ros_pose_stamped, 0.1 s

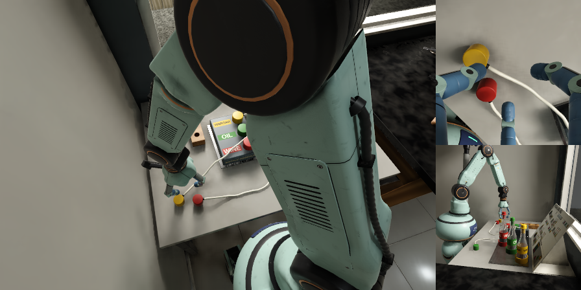R 294 224 68, 2 -2 -100, 58 -81 3, 58, tips 0 -37 147, 32 19 146, -32 18 146. Base. Head -17 59. Camera 34 191 698, 49 -15 -86, -29 -96 0
pose: {position: {x: 0.2937, y: 0.2238, z: 0.0681}, orientation: {x: 0.952, y: 0.306, z: 0.008, w: 0.015}}
gripper: {position: 0.0584}
thumb: {thumb_x: 0.0000, thumb_y: -0.0373, thumb_z: 0.1466}
index: {index_x: 0.0324, index_y: 0.0189, index_z: 0.1462}
middle: {middle_x: -0.0320, middle_y: 0.0182, middle_z: 0.1462}
base: {forward: 0.0000, left: 0.0000, turn_left: 0.000}
head: {pan: -0.289, tilt: 1.029}

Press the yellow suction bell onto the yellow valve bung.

pose: {position: {x: 0.2820, y: 0.2378, z: 0.0641}, orientation: {x: 0.974, y: 0.226, z: 0.002, w: 0.007}}
gripper: {position: 0.0586}
thumb: {thumb_x: 0.0000, thumb_y: -0.0374, thumb_z: 0.1466}
index: {index_x: 0.0326, index_y: 0.0191, index_z: 0.1463}
middle: {middle_x: -0.0322, middle_y: 0.0176, middle_z: 0.1462}
